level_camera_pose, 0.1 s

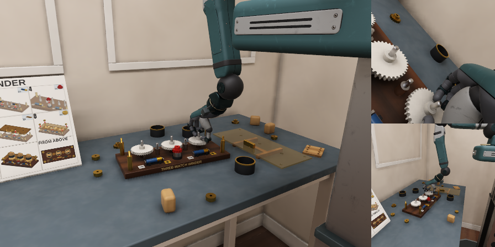R 50 335 866, -1 100 6, -59 -5 81, 16, tips 17 25 106, 17 67 108, 6 44 74. Base. Camera 385, 0 31 95, 100 -1 0
R512584467499600506441495581016t500500500i500500500m500500500 B500500500

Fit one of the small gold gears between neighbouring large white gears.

R511578467499600506440495580010t500504499i501495498m501500497
